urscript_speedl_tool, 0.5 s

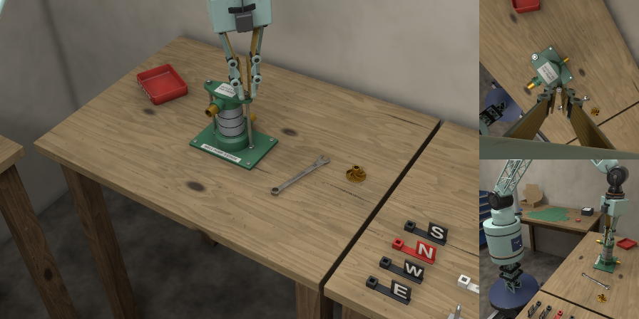R -50 812 1154, 0 100 0, 98 0 19, 12. Camera 997, -5 66 75, 100 8 0

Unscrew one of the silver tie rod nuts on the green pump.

speedl(in_tool([0.000, 0.000, 0.000, 0.00, 0.00, -1.53]), a=5)
rq_move(255)
